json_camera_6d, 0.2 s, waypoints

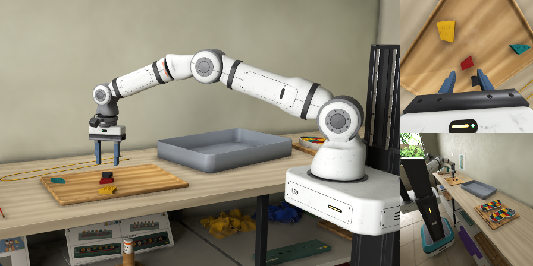R -306 93 1687, -2 98 19, -98 -5 19, 51. Base. Camera 492, 1 -98 -19
{"arm": {"position": [-0.306, 0.093, 1.687], "rotation": [-0.201, 0.180, -0.963, -0.979, -0.053, 0.195], "gripper": 0.051}, "base": [0.000, 0.000, 0.000]}

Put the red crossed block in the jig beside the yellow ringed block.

{"arm": {"position": [-0.308, 0.107, 1.689], "rotation": [-0.150, 0.182, -0.972, -0.989, -0.043, 0.144], "gripper": 0.051}, "base": [0.000, 0.000, 0.000]}
